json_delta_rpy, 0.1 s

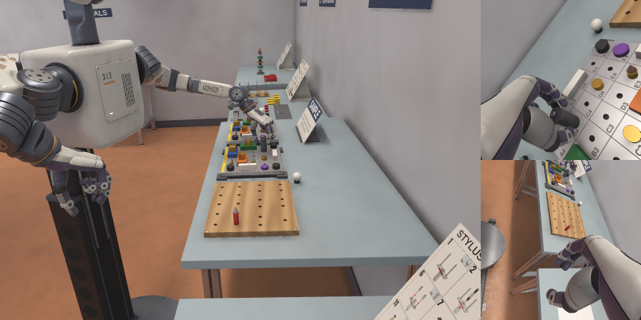R 295 -382 254, 0 1 -100, 26 97 0, 39, tips 15 20 124, 24 74 126, 6 74 125, -10 40 66, -22 39 59. L 399 530 58, 3 -1 -100, -98 18 -3, 33, tips 15 -23 124, 24 -71 125, 6 -71 125, -10 -41 66, -22 -39 60. Base. Camera 792 -872 589, -31 87 -39, 95 31 -5

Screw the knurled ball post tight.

{"left": {"rotation": {"roll": 0.0, "pitch": 0.0, "yaw": 9.2}, "grip": 0.34}}
